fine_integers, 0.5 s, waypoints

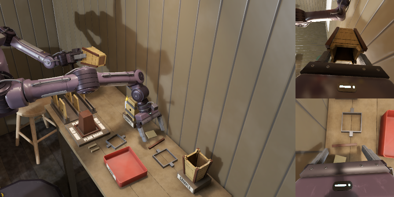R 640 -406 54, 6 -50 -87, -99 -14 1, 110. L 551 49 297, 41 -82 40, 91 33 -26, 80. Base. Camera -15 -1230 1037, 48 65 -59, 82 -57 4
64037,-40623,5441,20670,-18006,5475,11000,55114,4908,29678,5037,11469,-12221,8024,0,0,0

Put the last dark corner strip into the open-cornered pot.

64070,-40798,5239,20689,-17991,5539,11000,55088,4937,29742,5029,11445,-12225,6765,-5,13,-2
